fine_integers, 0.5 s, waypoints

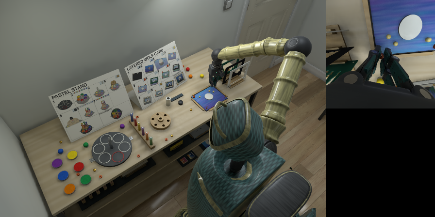R 653 -573 50, -1 0 -100, 42 91 0, 10. Base. Camera -134 490 1257, 51 -41 -76, -62 -79 0
65333,-57323,4964,-6771,-30578,-19,1032,0,0,0

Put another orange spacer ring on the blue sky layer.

65306,-57282,2592,-6777,-30598,-18,858,-4,0,-2
